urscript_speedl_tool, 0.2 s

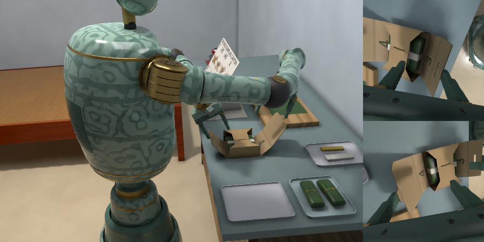R 303 624 1244, -30 96 -1, -95 -30 -6, 104. L 97 686 1232, 39 92 3, -92 39 -5, 73. Base. Camera 1575, -3 46 89, 100 6 0

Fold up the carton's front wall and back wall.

speedl(in_tool([-0.002, 0.105, -0.028, 0.00, 0.00, 0.00]), a=5) # right
rq_move(14) # right
speedl(in_tool([-0.003, -0.050, -0.006, 0.02, 0.00, 0.00]), a=5) # left
rq_move(88) # left
set_base([0.000, 0.000, 0.00])
